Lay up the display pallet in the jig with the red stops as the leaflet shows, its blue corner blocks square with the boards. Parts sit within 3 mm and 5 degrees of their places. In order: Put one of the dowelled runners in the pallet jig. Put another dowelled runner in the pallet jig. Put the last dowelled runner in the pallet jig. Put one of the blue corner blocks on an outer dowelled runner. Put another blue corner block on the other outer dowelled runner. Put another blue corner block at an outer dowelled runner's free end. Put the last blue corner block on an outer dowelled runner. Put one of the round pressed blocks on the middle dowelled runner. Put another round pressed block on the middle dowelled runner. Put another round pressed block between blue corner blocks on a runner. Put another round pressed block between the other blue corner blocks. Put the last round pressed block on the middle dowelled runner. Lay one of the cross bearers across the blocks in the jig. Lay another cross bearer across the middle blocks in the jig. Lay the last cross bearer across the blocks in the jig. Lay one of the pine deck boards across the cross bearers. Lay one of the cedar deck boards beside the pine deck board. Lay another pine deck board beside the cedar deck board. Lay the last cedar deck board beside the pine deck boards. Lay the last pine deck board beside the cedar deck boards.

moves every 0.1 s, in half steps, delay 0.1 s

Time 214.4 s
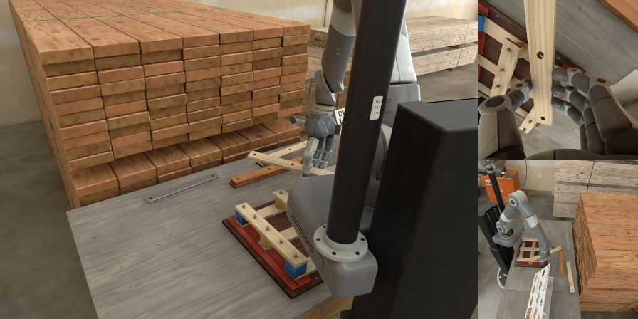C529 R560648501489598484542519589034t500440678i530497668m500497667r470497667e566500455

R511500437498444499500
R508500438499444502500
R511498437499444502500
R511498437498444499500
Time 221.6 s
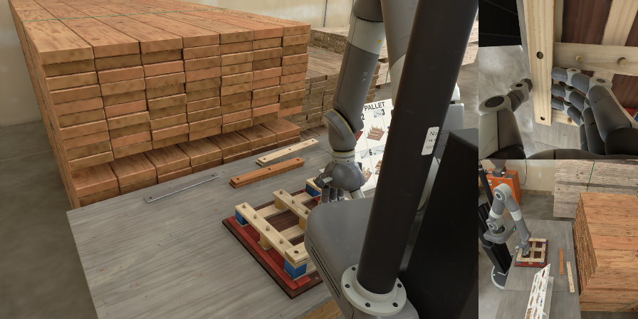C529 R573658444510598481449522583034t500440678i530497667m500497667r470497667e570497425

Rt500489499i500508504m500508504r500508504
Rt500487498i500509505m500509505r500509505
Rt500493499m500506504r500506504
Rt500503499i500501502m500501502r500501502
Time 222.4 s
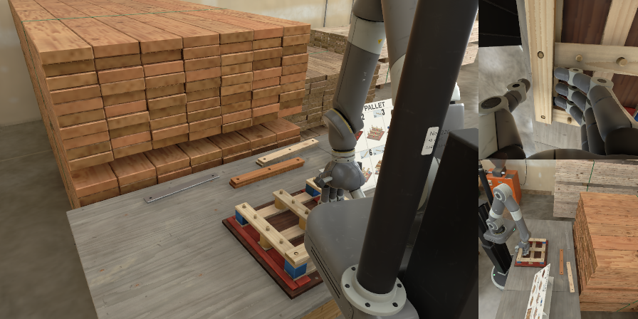C529 R572658444510598481449522583046t500435677i530501672m500504673r470504673e570497425

Ri500501502
Ri500505503
Ri500509503
R500496500i500508503
R497474505i500506501
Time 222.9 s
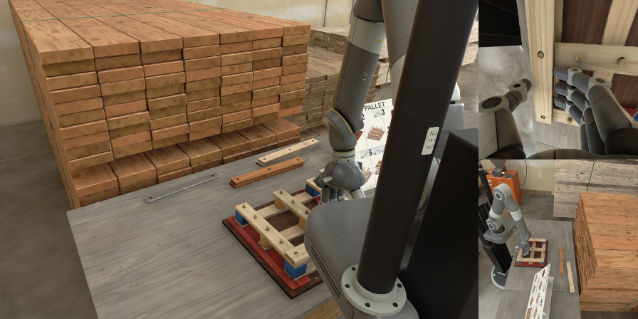C529 R573658444510598481449522583043t500437677i530502674m500503673r470503673e570497425

R490450515
R472444541t500501500i500499499m500501500
R454452571t500502500i500497499r500501501
R443474592
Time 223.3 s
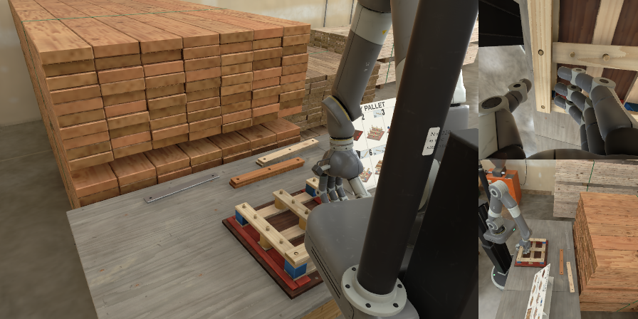C529 R570649448510598482449521583043t500437677i530507674m500503673r470503673e571493418

R437492600m500500501
R435500603500500500500t500501499
R435500603
R436500601
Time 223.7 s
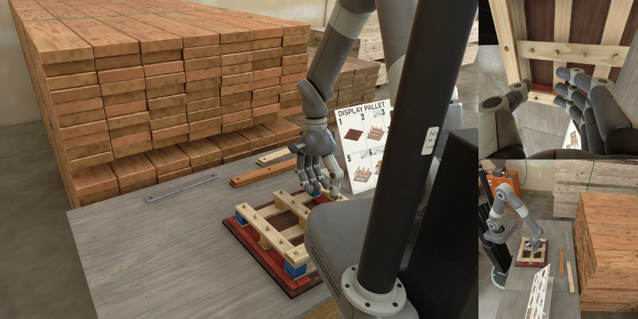C529 R556645470510598481449522583042t500439676i530504674m500504674r470504674e566498427

R436500601
R439502601503500502500
R439500601
R436500601
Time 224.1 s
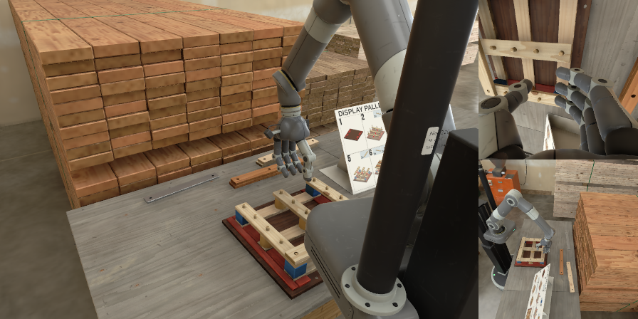C529 R542645492510598481449522583041t500439676i530504674m500504674r470504674e560509439

R436500601503500499500
R436502601
R437502600
R444504590
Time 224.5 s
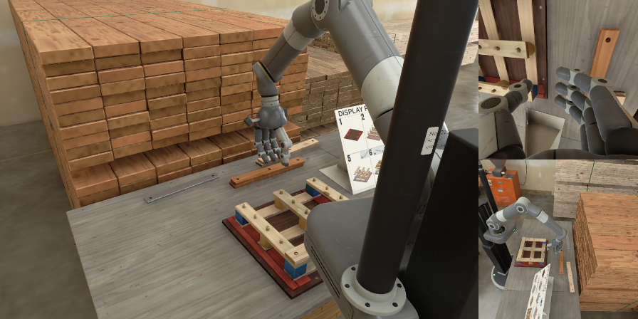C529 R529645512511598481449521583041t500439676i530504674m500504674r470504674e552524451

R452508581503500502500
R456520572
R465544558
R475560541
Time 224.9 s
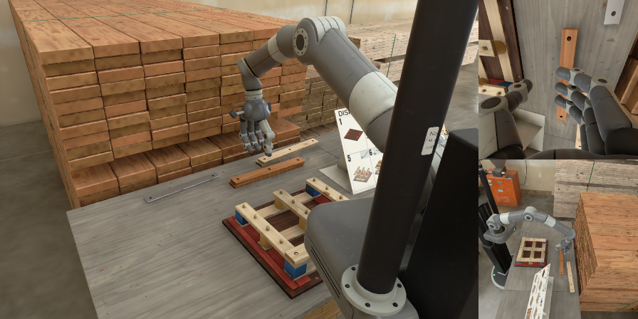C529 R515647534510598482449521584041t500439676i530504674m500504674r470504674e545545461

R487558523
R497542508
hold
R502504501
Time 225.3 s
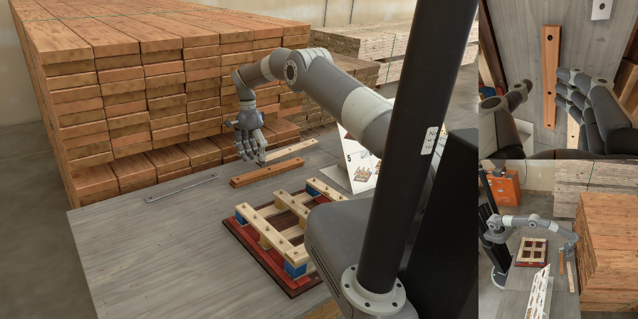C529 R512659539510598482449521584041t500439676i530504674m500504674r470504674e542560466

R502500501503500499500
hold
hold
Rt500492500i500494496m500496497r500495497
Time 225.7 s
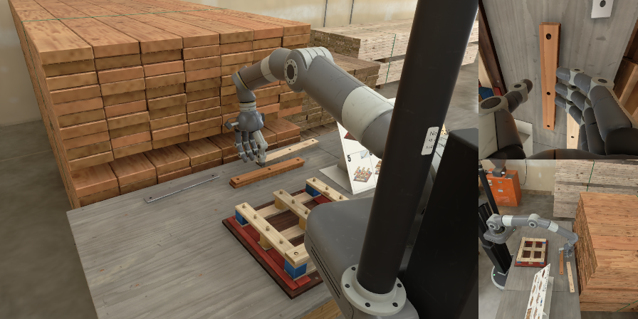C529 R512659540510598483449519584041t500439676i530504674m500504674r470504674e542560465

R500500500
Ri500494496m500496497r500495497
Rt500494500i500496497m500496497r500497497
Rt500495500i500497497m500497497r500497497
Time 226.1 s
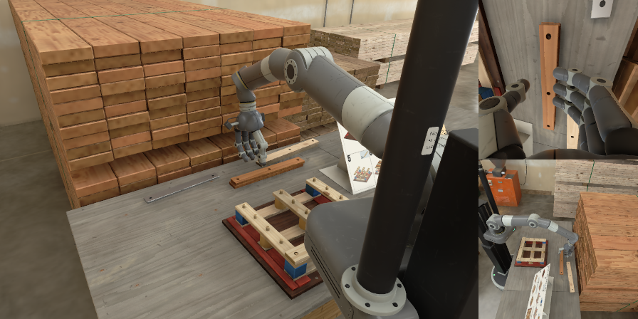C529 R512659540510598483449519584044t500433676i530499670m500500671r470500671e542560465

Rm500497497
Rt500497500r500498498
Rm500499498
Rm500499499
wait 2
R498522499
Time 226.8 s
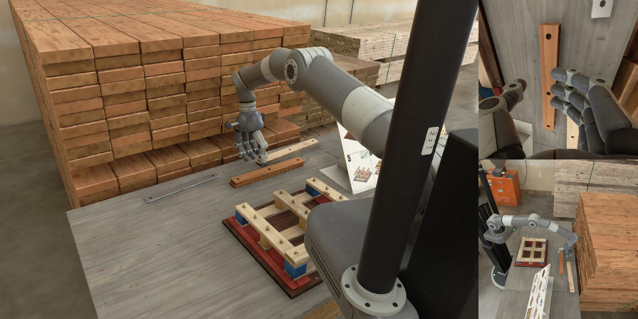C529 R512659540510598483449519584045t500428676i530496667m500496667r470496667e542560465

R498544499
R498554499
R500550500
R500540500500500500500
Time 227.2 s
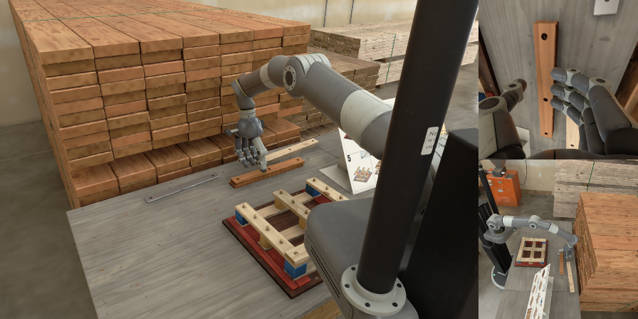C529 R512667539510598483449520584045t500428676i530496667m500496667r470496667e542565466

R500528500
R500512500
hold
R500498500
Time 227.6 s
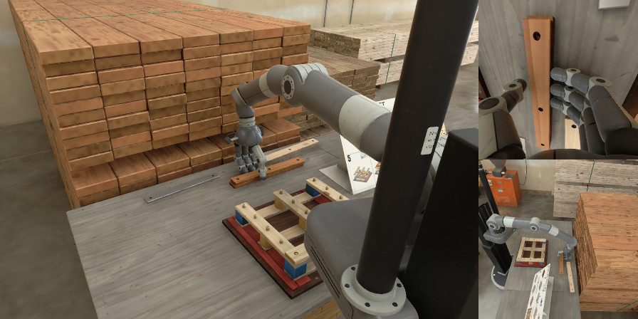C529 R512674539511598483449520584045t500428676i530496667m500496667r470496667e542570467

hold
Rt500514501
Rt500519502
Rt500519502
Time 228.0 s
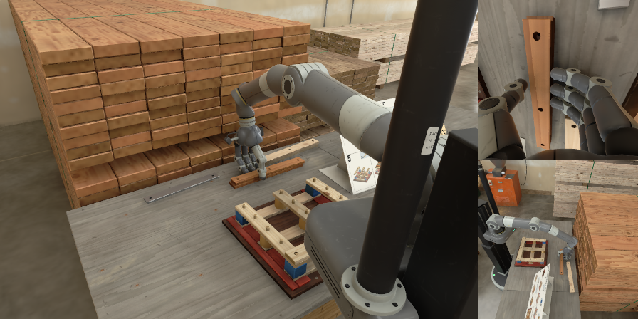C529 R512674539510598483449520584040t500432676i530496667m500496667r470496667e542569467

Rt500519500
Rt500519499r500499499
Rt500519500i500497499m500498499r500498498
Ri500494498m500495498r500496497
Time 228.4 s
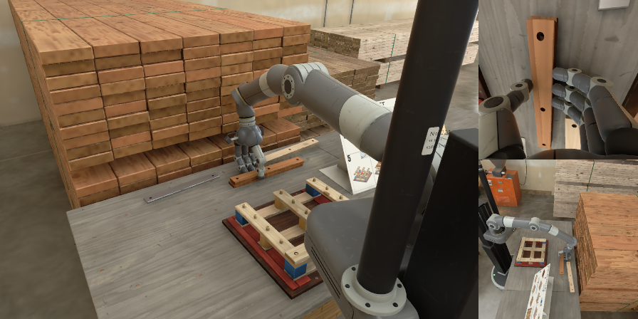C529 R512673539510598483449520584034t500441677i530499668m500498668r470498668e542569467

Rt500517500i500493497m500493496r500493496
Rm500492495r500492495
Ri500492496m500492495
hold
hold
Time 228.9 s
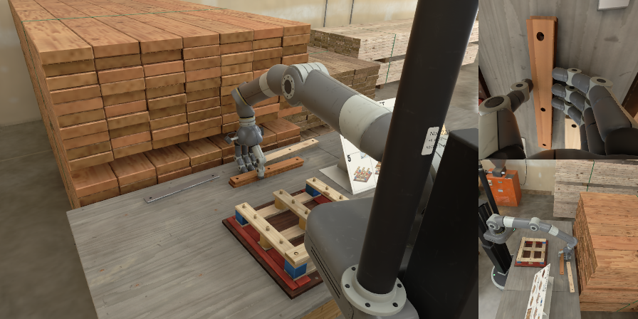C529 R512673539510598483449520584034t500441677i530498668m500498668r470498667e542569467

R500482500
R501456498
R502426494
R507410483
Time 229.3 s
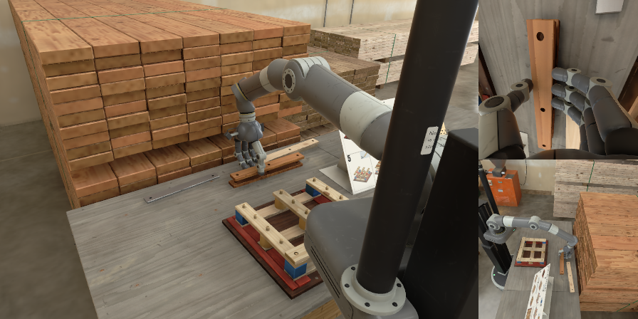C529 R512667539510598483449520584034t500441678i530498668m500498667r470498667e542566466

R511412462
R518424442497500498500
R522444425
R525468410497500498500
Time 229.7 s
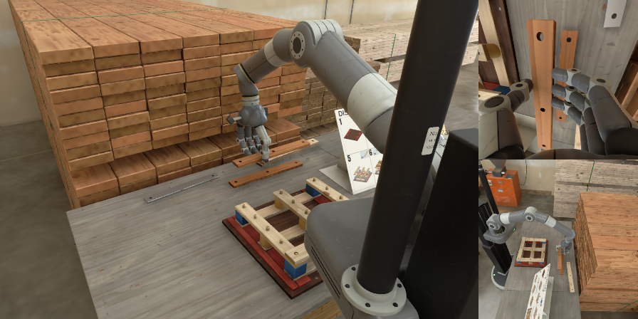C529 R514651531510598483449520584034t500441678i530497668m500498667r470498667e544543460

R527484400498498496500
R529492394496498495500
R532498389
R533500387495500497500
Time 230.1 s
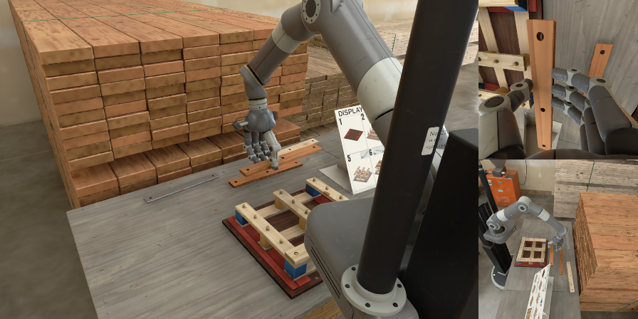C529 R521646506513598482449522583034t500441678i530497668m500497667r470497667e548523449

R533498387
R532500389495500497500
R531500388
R531500388496500495500
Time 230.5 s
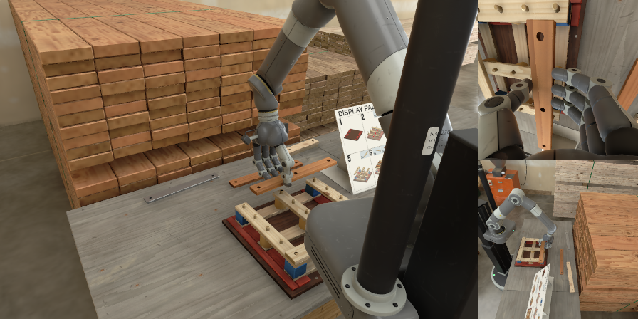C529 R529646481514597480449524583034t500441678i530497668m500497667r470497667e552509437

R533500387
R532502389497500498500
R529506397495500497500
R526512409
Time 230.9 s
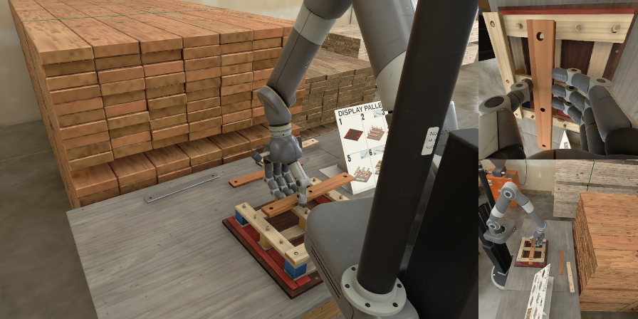C529 R536647456516597479449526582034t500441678i530497668m500497667r470497667e555500424

R520520429
R514526451498498499500
R508524474
R504512491498500499500
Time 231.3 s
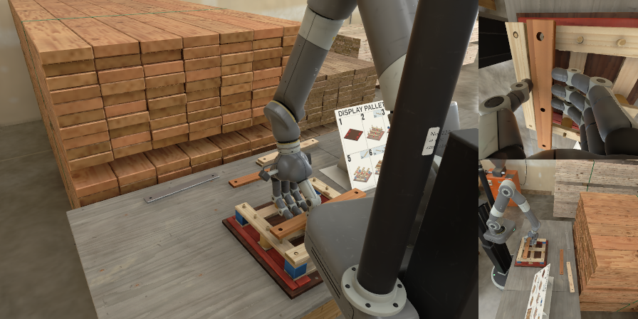C529 R540652442517596478449527581034t500441678i530497668m500497667r470497667e555497420

hold
hold
R499500502
hold
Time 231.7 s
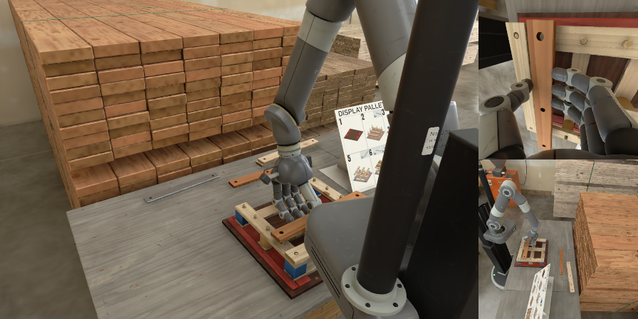C529 R540653441517596478449528581034t500441678i530497668m500497667r470497667e554498421

R500504500
R502506501
R502508501
R499508502
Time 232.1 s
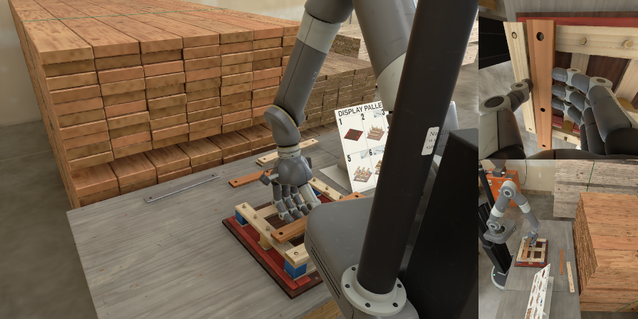C529 R540654442517596478449528581034t500441678i530497668m500497667r470497667e554499422

R500508500
R500508500500502500500
R500510500
R502510501
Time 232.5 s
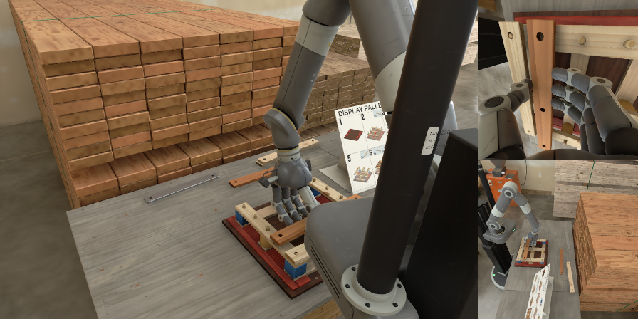C529 R540656442517596477450528582034t500441678i530497668m500497667r470497667e553500423

R500508500
R500508500
R500508500
hold
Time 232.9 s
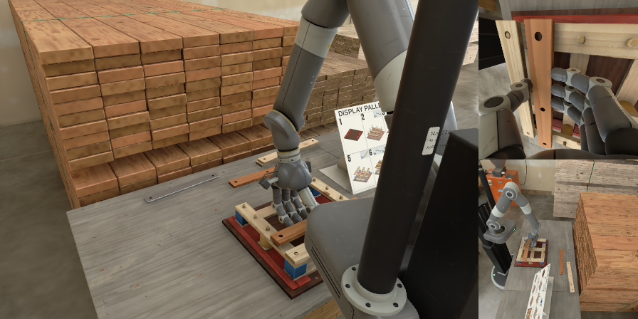C529 R540657442517596477450529582034t500440677i530496667m500496667r470497666e552501425

R500500500
hold
hold
hold
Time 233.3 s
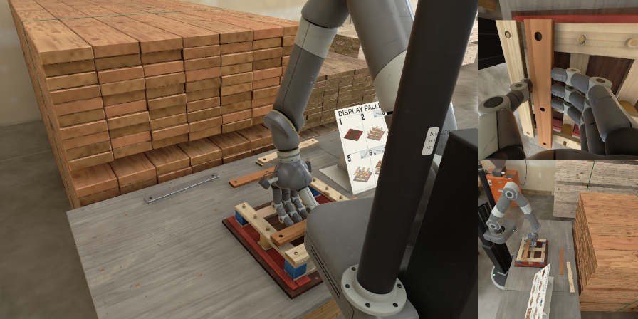C529 R540657442517596477450529582034t500439677i530496667m500496667r470497666e553501425

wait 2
R498496499
R498492499
R501490498
R501490498
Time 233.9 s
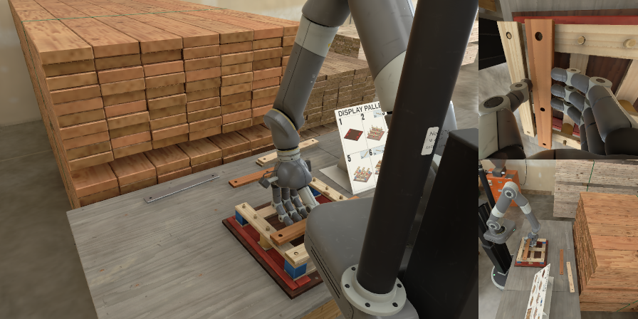C529 R540656442517596477450528582034t500440677i530496667m500496667r470497666e553500424

R500494500
hold
hold
R502500501498500499500
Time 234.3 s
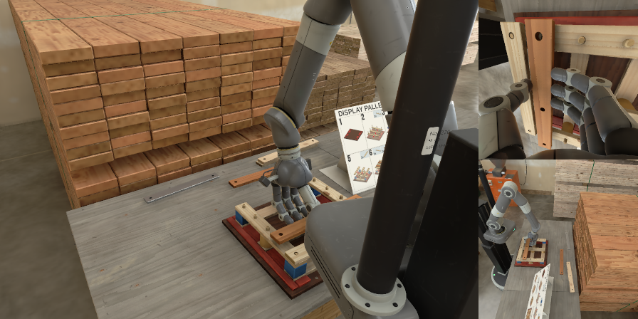C529 R540655442517596477450528582034t500440677i530496667m500496667r470497666e553499423

R502502501492500497500
R502506501491500496500
R501508503491500496500
R502508501491502496500
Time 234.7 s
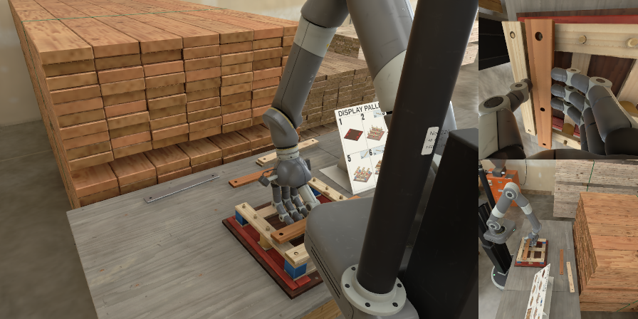C529 R540656442519594473450533580034t500440677i530496668m500496667r470497666e553501425

R502508501
R500508500
R500508500
R500506500
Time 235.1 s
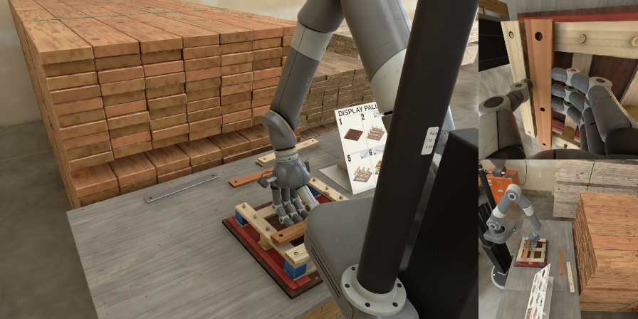C529 R540658442520593469452537580034t500440677i530496668m500496667r470497666e551504429

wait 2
R500500500
hold
Rt500493499i500506504m500506504r500507504
Rt500489499i500508505m500508505r500509505
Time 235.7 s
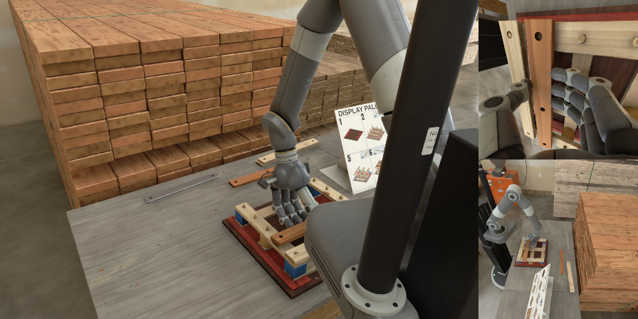C529 R540658442520593469451536579034t500440677i530496667m500496667r470497667e551504430

Rt500488499i500509505m500509505r500509505
Rt500494499i500506503m500505503r500505503
Rt500503500i500501502m500501502r500502503
Rt500506500i500499501m500499501r500500502
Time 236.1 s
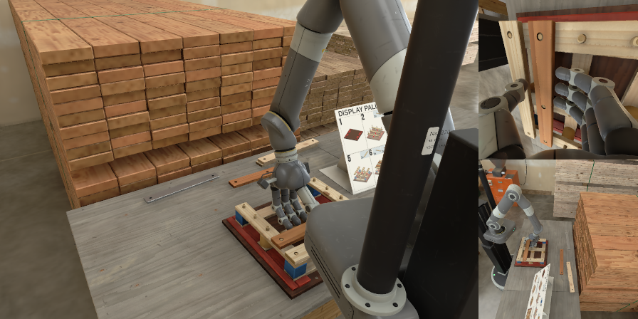C529 R540658442520593469452536580051t500430677i530504672m500504672r470502670e551504429

Rt500506500i500498500m500498500r500499501
Ri500498499r500500501
R501502498r500501502
Rr500503503
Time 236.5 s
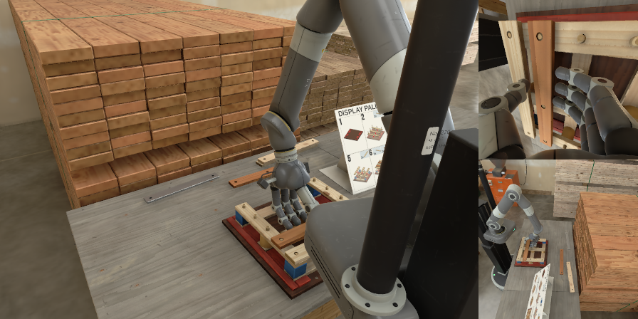C529 R540658442520593470452536580045t500436676i530503673m500503673r470500671e551504429

Rr500505503
Rr500507504
Rr500510505
R502490504500502500500
R502466511499508502500
R503452531501522503500r500507502
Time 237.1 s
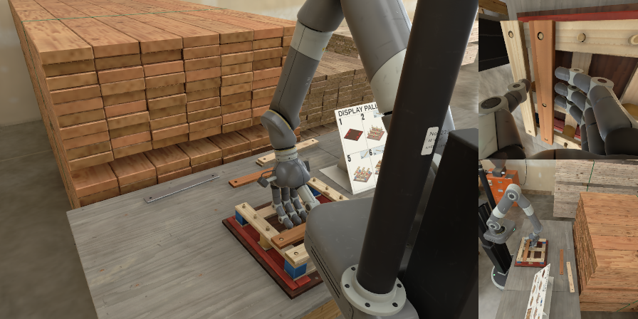C529 R540656443520593469453536580044t500436676i530503673m500503673r470507675e551503428

R505452557502538501500t500502500r500498499
R507464572502550501500i500501501m500500501r500495498
R506478579502556501500t500503500r500494498
R506490579502558501500
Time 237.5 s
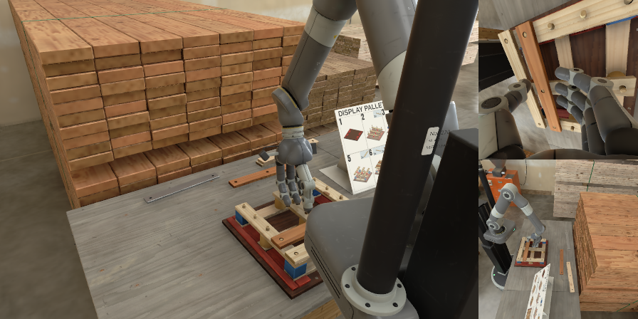C529 R541647455508594467480534592043t500437676i530503673m500504673r470507675e558500427

R508496578504556501500
R506500579504556501500
R506500577503556499500
R508500578503556499500
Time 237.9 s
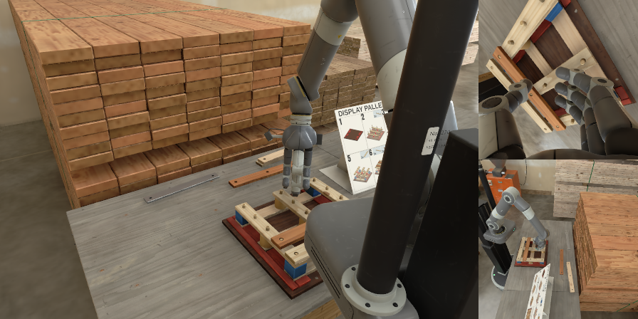C529 R542646473494595468521533592042t500439676i530504674m500504674r470505674e561504433

R508500578504556501500
R506500577506556499500
R506500577504556498500
R503500577504556498500
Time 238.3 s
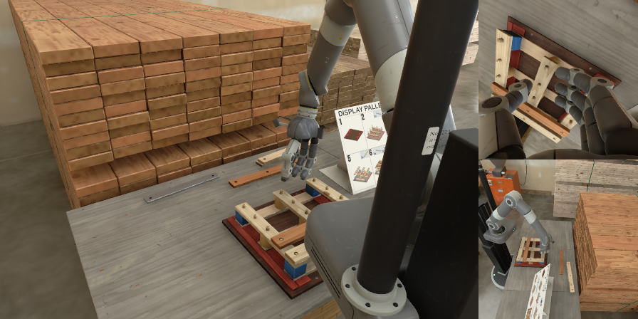C529 R543646491482595475559530575042t500439676i530504674m500504674r470505674e563508439

R505500578506556499500
R506500577504556498500
R504500575504556498500
R503500577504556498500
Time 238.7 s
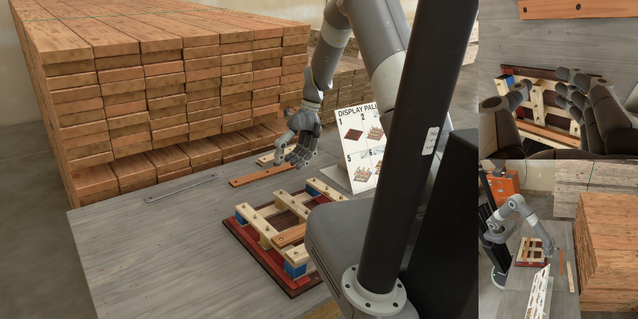C529 R544646509476596486586528543042t500439676i530504674m500504674r470505674e562512444

R504498575502556497500
R504500575502556497500
R501500576502556497500
R503500577502556497500
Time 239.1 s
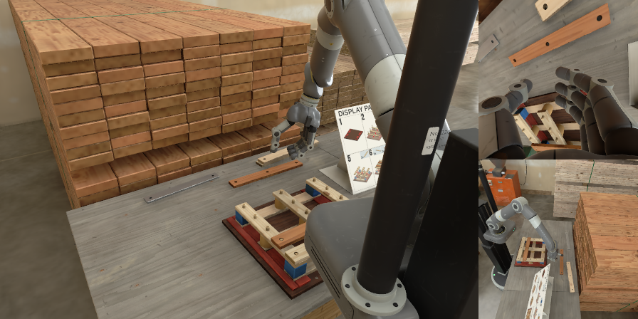C529 R545646526475597498597525502042t500439676i530504674m500504674r470505674e558518449

R503500577502556497500
R503502577502556497500
R501502576501556496500
R501508576501556496500
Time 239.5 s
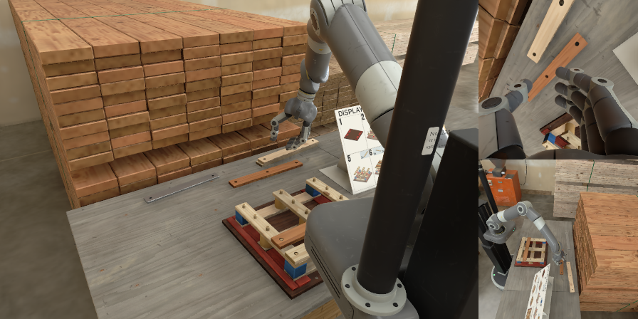C529 R546646542478597507591523466042t500439676i530504674m500504674r470505674e552526453

R501516576501554496500
R503528570499550497500
R500544560501544498500
R500550543501530498500
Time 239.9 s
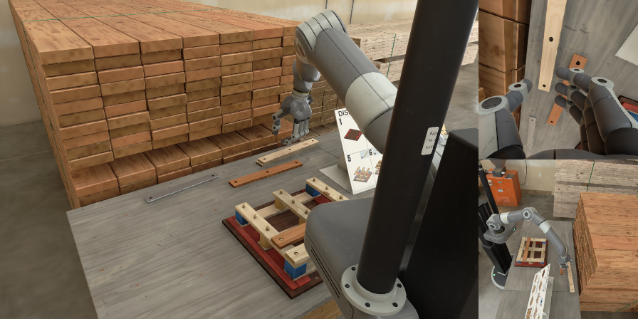C529 R547650560486598514567520428042t500439676i530504674m500504674r470505674e547540460

R499548523503516499500
R502536508503508499500
R502518501
hold
